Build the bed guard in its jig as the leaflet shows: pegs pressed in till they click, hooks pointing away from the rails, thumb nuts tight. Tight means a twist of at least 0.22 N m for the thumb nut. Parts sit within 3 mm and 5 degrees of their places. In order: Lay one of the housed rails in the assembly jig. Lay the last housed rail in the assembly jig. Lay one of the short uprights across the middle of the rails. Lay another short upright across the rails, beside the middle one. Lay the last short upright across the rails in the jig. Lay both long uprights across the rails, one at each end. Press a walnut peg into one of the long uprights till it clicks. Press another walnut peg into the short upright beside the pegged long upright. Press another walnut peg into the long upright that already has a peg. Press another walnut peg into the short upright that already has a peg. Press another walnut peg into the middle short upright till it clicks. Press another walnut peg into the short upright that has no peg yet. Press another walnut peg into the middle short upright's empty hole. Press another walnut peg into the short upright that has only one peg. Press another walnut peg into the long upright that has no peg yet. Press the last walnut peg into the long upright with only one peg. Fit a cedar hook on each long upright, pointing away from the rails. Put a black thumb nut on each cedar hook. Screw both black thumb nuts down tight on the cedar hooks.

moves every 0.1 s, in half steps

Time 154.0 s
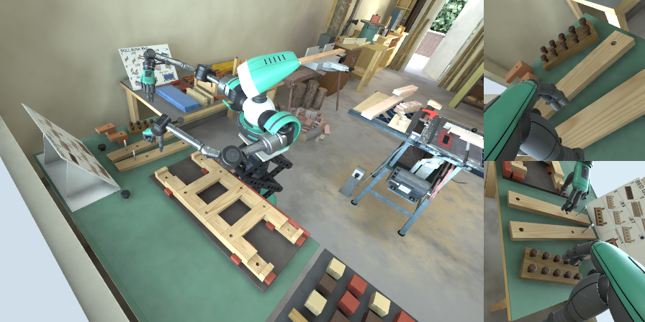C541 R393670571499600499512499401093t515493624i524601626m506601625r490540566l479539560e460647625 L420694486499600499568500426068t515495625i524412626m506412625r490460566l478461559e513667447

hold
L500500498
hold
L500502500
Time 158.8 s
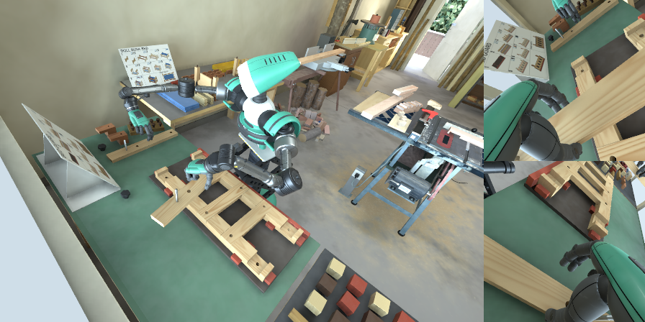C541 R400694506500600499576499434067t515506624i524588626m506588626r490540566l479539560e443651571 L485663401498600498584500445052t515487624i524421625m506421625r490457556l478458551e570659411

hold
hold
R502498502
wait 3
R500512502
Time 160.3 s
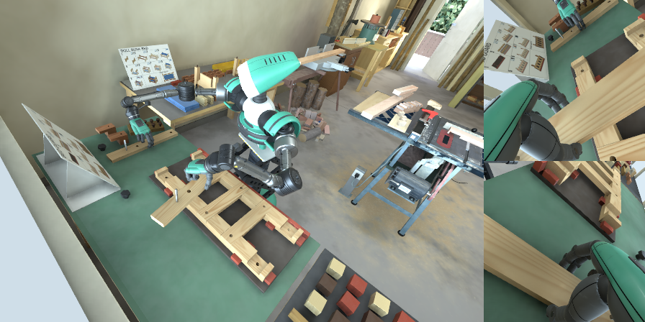C541 R400707506500600499576499434054t515512624i524582626m506581626r490540566l479539560e443657570 L485663401498600498584500445052t515487624i524421625m506421625r490457556l478458551e570659411

Rt500499500i499500499m500499499
Rt501515498i499494499m500492498r500500499l500501499
Rt502531494i498487498m500485496r500500497l501500497
Rt504542488i498480497m500479494
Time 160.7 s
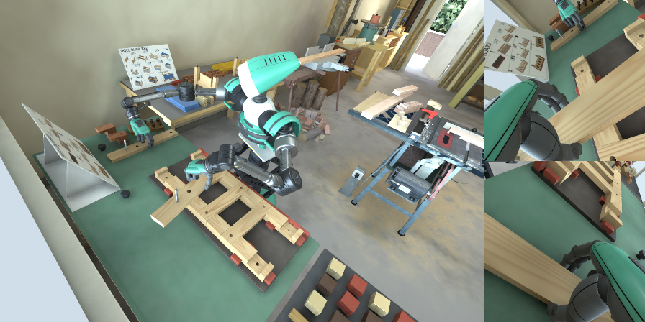C541 R400707506500600499576499434051t515514624i524580625m506580625r490540564l479539558e443657570 L485663401498600498584500445052t515487624i524421625m506421625r490457556l478458551e570659411

Rr500500497l501500497
R500498500i499479496m499478494r500500497l501500497 L502496500
R502490500t503537490i499481497m499479495r500500497 L508496490
R504480496t502533491i499483497m499482495r500500497l500500498 L517498477
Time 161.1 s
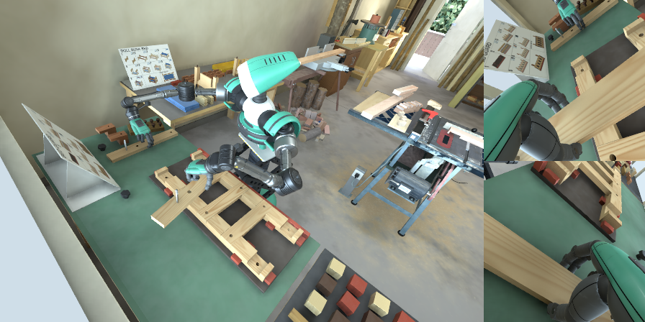C541 R400707506500600499576499435051t515514624i524580625m506580625r491540561l480539555e443657570 L486663400498600498584500445052t515487624i524421625m506421625r490457556l478458551e570658411

R517466483500502502500t502528494i499486498m500485496r500500497l500500498 L530498457
R534460463t501523496i499489499m500487497l500501498e500480510 L539498440
R554460444502500504500t501519497i499491499m500489498r499501498l500501498e498478504 L545496430
R567464429504500504500t501517497i499492499m500490498e502482494 L545496432
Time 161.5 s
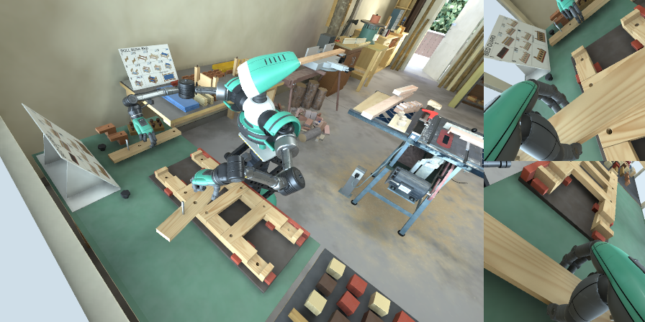C541 R406700499499600500575501434052t515513625i524580625m506580626r490540558l479540552e443653572 L493663389498600498584500445052t515487624i524421625m506421625r490457556l478458551e572657411

R575468421504500504500t501516498i499493499m500491498r500501499l500501499e501486482 L534498447
R577470419504502504500t501519497i499491499m500489497r500501499e503486474 L521498465
R577472419504502504500t501526495i499488498m500486496l500501499e505486466 L511498484
R577470419502502504500t502531493i499486498m499484496r500501499l500501499e508482460
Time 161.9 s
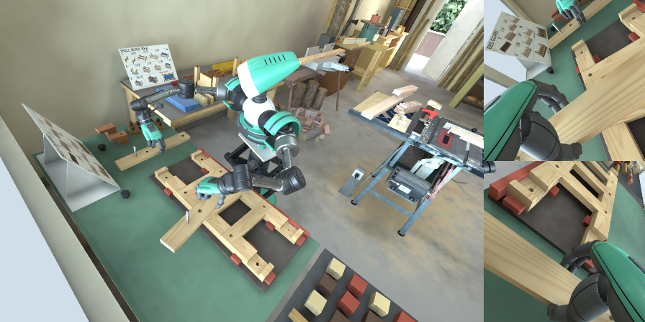C541 R423694481495600504574506433051t515513624i524580625m506580625r490541557l478541551e444650566 L498663381498600498584500445052t515487624i524421625m506421625r490457556l478458551e573656410

R577472419502500504500t502532493i499485498r500501499e510482450
R577474419504500504500i499486498e514482445
R577480419504502504500t502530493r499501499e517486437
R577486419504502504500m500485496e523486437
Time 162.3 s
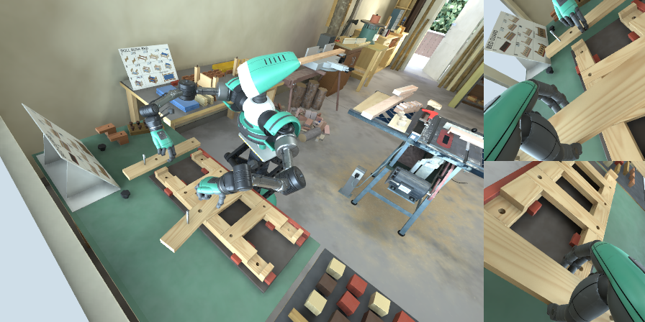C541 R439689464492599507574510433051t515514624i524580625m506580625r490542556l478542551e446647555 L498663381499600498584500445052t515487624i524421625m506421625r490457556l478458551e573656410

R571494425502500504500t501528494i499487498e525490435
R563504437502500504500t501527495i499488499m500486497r500501500e524496443
R542510458t501526495e518500463
R525510477t501524496i499489499m500487497
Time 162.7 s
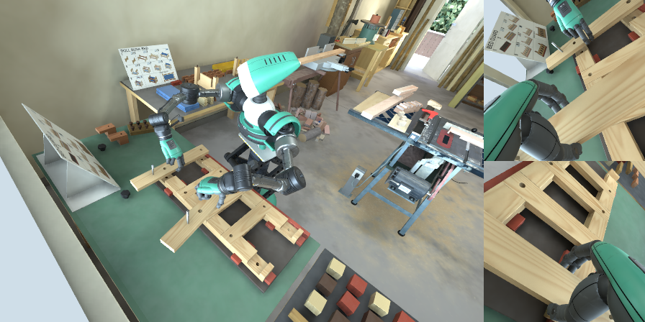C541 R450690453490599509573513433051t515514624i524580625m506580626r490543556l478542551e451646543 L498663381498600498584500445052t515487624i524421625m506421625r490457556l478458551e573656410

R508506492t501523496
Rt501522496i500490499m500488497
hold
Rt501523496i499489499m499487497
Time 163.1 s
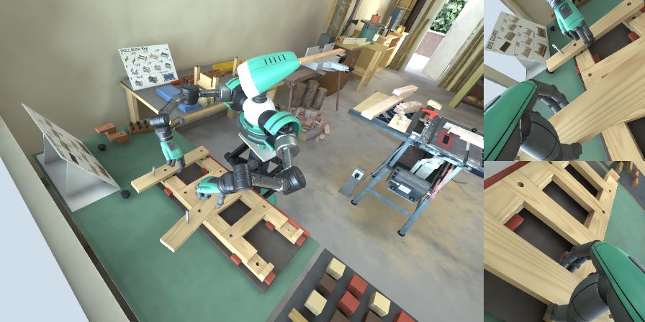C541 R451691452490599508573513433052t515513624i524580625m507580626r490543556l478542551e452646543 L498663381498600498584500445052t515487624i524421625m506421625r490457556l478458551e573656411

R502498500t501526495i499488498m499486496
R502504500498500502500
R504510500498500504500t502526495
R502514500
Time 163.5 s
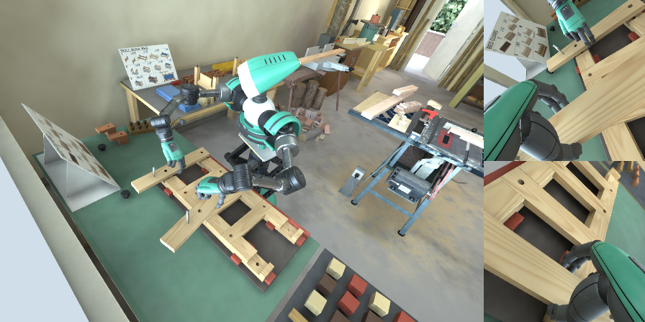C541 R451693452489599508573513433051t515513624i524580625m506580625r490543556l478542551e452647543 L498663381498600498584500445052t515487624i524421625m506421625r490457556l478458551e573656411

R502514500
R502510500498500500500
hold
R502498498
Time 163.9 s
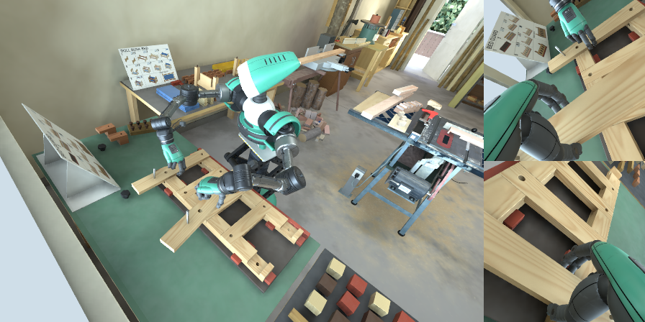C541 R451695451489599507573513433051t515513624i524580625m506580625r490543556l478542551e451648543 L498663381498600498584500445052t515487624i524421625m506421625r490457556l478458551e573656410

R504498496498500498500
R504502498492500492500
R500504504489500488500
R498506504487500487500
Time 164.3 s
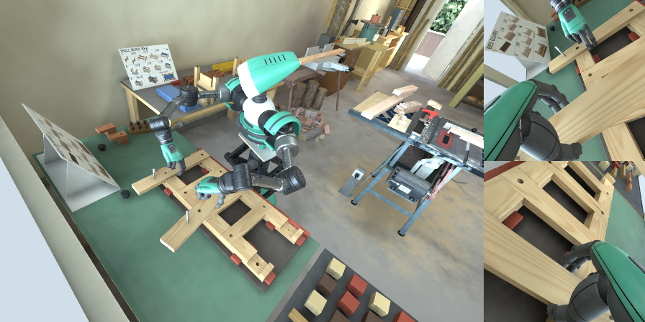C541 R451696451495600502573505432051t515513624i524579625m506579625r490543556l478542551e450650545 L498663381498600498584500445052t515487624i524421625m506421625r490457556l478458551e573656411

R498510504488500490500
R500512504 Lm500514496
R502514504498500496500
R504512504
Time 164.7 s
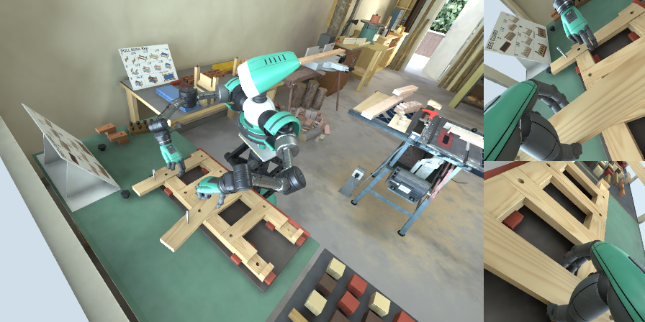C541 R451699452499600498574499432051t515513624i524579625m506579625r490543556l478542551e449654548 L498663381498600498584500445052t515487624i524421625m506421625r490457556l478458551e573656411

R504508504500500500500
hold
hold
hold
R502502502t501513499i500494500m500493499 L514504495500502500500
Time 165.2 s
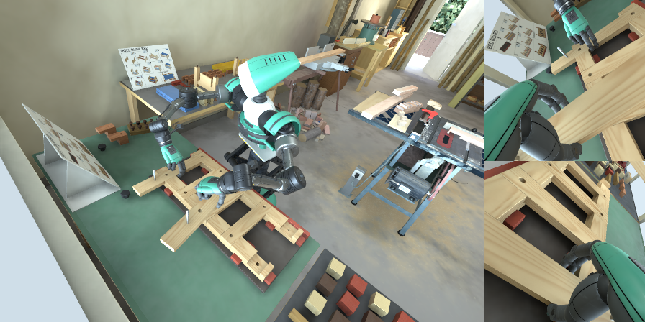C541 R452699452499600498574499432051t515513624i524579625m506579625r490543556l478542551e449654548 L498663381498600498584500445052t515487624i524421625m506421625r490457556l478458551e573656410

Rt500501500i500500501m500499500 L528512489498502498500
Rt500499500i500501500m500501500 L553522478498504498500
R500500502t500499500i500501500m500502500 L571530471496506496500
Rt500499500i500502499m500502500 L586536464496506496500
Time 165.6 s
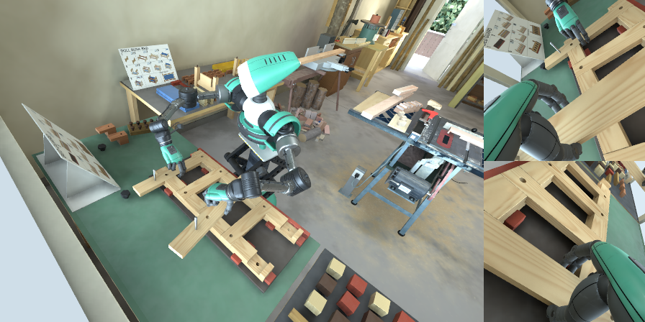C541 R452700452499600498574499432055t515511624i524581625m506581625r490543556l478542551e449654548 L508667377500600496582498443051t515487624i524421625m506421625r490457556l478458551e580657411

R500496502t500498500i500503500m500502500 L590540462496508494500
R500488502t500493500i500508500m500507500r500498504l500499503 L592540462496508494500
R500476502t500495500i500506500m500506500r500499503 L592540462496508494500
R498462512500504500500i499503500m500504500r500498507l501498506e493476514 L592540462496506496500
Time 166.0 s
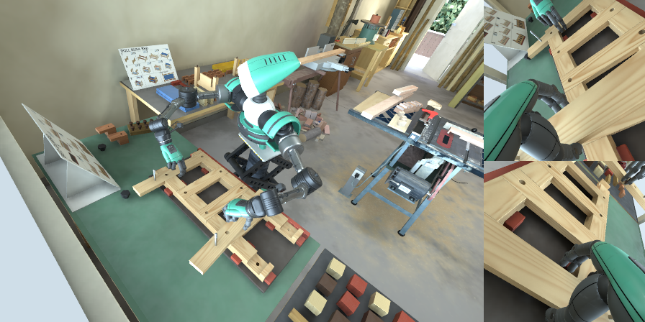C541 R452698452499600498574499432067t515506624i524588625m506587626r490542559l478541553e449654548 L526676369504600494579493439051t515487624i524421625m506421625r490457556l478458551e591657412

R493452528500510500500r500500504l500499504 L590540462496508496500
R484452555500520500500r500500504l500500503 L590540464496508494500
R479460577500528498500r500500502l500500502 L588540464496508494500
R472468595500534498500r500500502 L581540467496506494500
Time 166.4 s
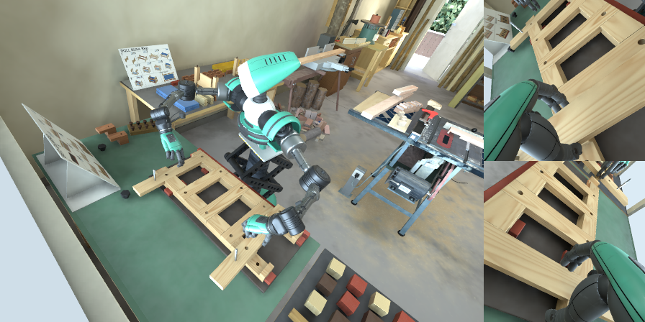C541 R449689462498600498564499423068t514505624i523588625m506588625r490541564l478540557e445649561 L545685361506599491575489435051t515487624i524421625m506421625r490457556l478458551e599655414

R470472603500536498500e487482624 L571538473496504496500
R470474607500538498500r500499501l501500501e497480624 L549532482496504498500
R472476607502538498500r500499501e509480622 L526522489498502498500
R472476605502538498500 L510510496
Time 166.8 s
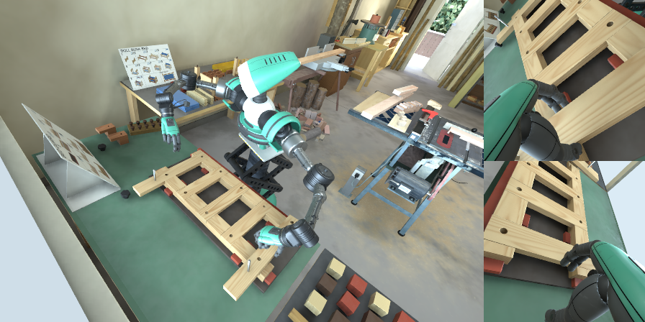C541 R443684483498600498542499409068t515505624i523588625m506588625r490541565l479540559e444646587 L556692357508599489573487433051t515487624i524421625m506421625r490457556l478458551e602654416

R470474605502538500500r500500501l500499501
R470476605502538500500
R470474605500538498500
R470474605500538498500 L500498500
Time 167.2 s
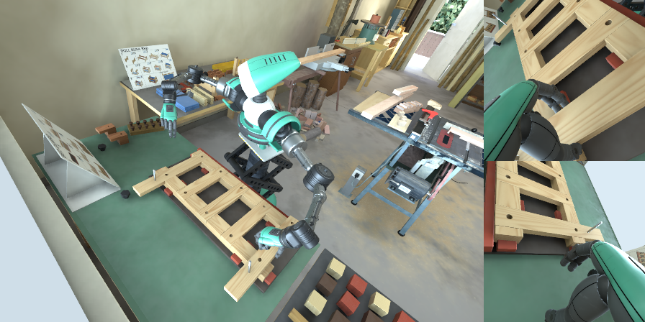C541 R438679502498600498519499402068t515505624i523588625m506588625r490540566l479539560e450645609 L556692357509599489573487433051t515487624i524421625m506421625r490457556l478458551e602654416

R470474607502538500500
R470474605502538500500
R470474605502536498500
R472476601502536498500
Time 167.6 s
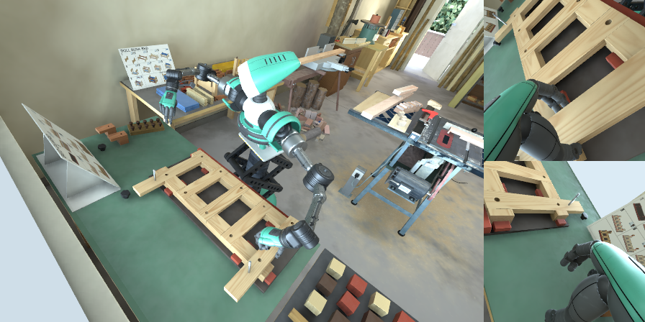C541 R431673526498600498489498401068t515505624i523588625m506588625r490540566l478539560e462646626 L556692357509599489573486433051t515487624i524421625m506421625r490457556l478458551e602654416

R474478593502534498500
R479484571502526500500
R486488547500516500500
R493494524502508500500
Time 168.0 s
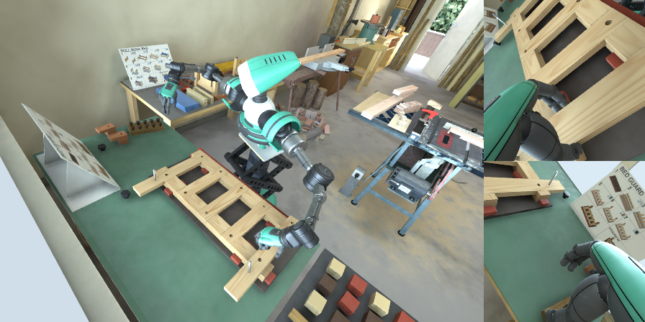C541 R426670542499600499470498405068t514505624i523588625m506588625r490540566l478539560e471648635 L556692357509599489573486433051t515487624i524421625m506421625r490457556l478458551e602654416

hold
hold
hold
L500504502496502502500
